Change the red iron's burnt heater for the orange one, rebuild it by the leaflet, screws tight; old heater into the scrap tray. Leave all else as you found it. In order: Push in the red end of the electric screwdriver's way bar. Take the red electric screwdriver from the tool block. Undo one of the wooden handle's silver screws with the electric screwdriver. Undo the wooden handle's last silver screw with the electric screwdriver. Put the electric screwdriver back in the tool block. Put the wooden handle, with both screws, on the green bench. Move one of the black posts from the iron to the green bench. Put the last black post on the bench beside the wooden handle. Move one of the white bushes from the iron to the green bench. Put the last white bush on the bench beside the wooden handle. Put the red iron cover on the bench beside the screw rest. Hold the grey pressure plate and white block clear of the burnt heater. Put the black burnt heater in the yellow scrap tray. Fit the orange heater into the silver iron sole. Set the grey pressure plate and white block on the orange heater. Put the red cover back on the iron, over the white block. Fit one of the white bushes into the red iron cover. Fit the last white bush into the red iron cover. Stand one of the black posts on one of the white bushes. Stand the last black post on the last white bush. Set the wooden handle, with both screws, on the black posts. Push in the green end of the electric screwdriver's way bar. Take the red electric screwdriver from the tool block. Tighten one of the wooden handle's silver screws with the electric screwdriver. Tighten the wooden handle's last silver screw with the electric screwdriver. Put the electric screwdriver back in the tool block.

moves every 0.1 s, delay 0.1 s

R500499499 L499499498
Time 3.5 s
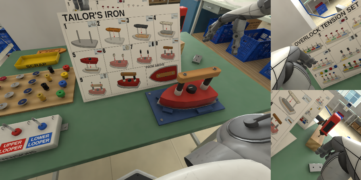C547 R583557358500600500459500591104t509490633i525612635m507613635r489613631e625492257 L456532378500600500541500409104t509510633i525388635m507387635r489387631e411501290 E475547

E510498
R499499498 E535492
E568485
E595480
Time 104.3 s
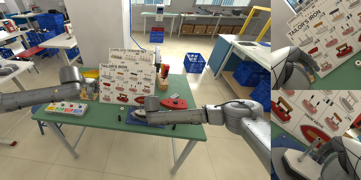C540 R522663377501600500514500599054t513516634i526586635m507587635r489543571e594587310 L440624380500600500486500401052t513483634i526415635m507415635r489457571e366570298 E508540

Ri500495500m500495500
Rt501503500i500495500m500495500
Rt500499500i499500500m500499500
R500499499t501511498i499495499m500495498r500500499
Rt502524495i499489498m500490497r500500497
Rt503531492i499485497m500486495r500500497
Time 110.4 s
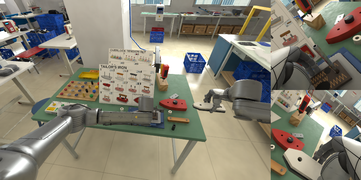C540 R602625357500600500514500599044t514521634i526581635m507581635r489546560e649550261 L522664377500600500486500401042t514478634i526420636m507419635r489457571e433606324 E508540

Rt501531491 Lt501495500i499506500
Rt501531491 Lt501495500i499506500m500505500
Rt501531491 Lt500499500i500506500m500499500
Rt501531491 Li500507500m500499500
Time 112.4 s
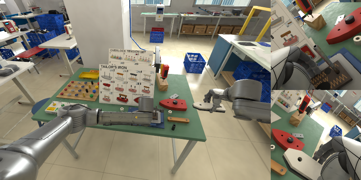C540 R602625357500600500514500599044t514521634i526581635m507581635r489546560e649550261 L522664377500600501486501401038t514477635i526424636m507421636r489453560e433606324 E508540

Rt500531491 L499501498t504465488
Rt500531491 L499498498t504465489
Rt500531491 L499494499t504465489
Rt500531491 L499490499t504465488
Rt500531491 L499485499t504465488
Rt500531491 L498481498t504465488
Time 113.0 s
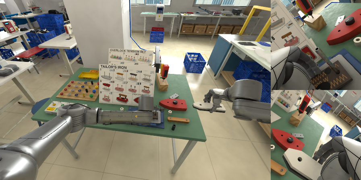C540 R602625356500600500514500599044t514521634i526581635m507581635r489546560e649550260 L522661377500600500486500401038t514477635i526424636m507421636r489453560e432605323 E508540

Rt500531491 L499478498t504465489
Rt500531491 L499477499t504466489e500487507
Rt500531491 L499477499t504466489
Rt500531492 L499477499t504466489m500517494
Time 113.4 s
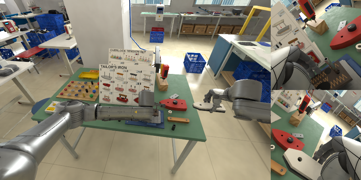C540 R602625356500600500514500599044t514521634i526581635m507581635r489546560e649550260 L522653377500600500486500401038t514476635i526424636m507421636r489453560e432602326 E508540

Rt500531492 L499480498t504466489
Rt500531491 L499484499t504466489
Rt500531491 L499488499t504466489
Rt500531491 L499489498t504466489
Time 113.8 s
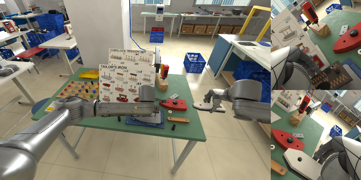C540 R602625356500600500514500599044t514520634i526581635m507581635r489546560e649550261 L522645377500600500486500401037t514476635i527424636m507421636r489453560e431598328 E508540

Rt500531492 L499489498t504466489
Rt500531492 L499490498t504466489
Rt500531491 L499490498t504466489
Rt500531491 L499489498t504466489
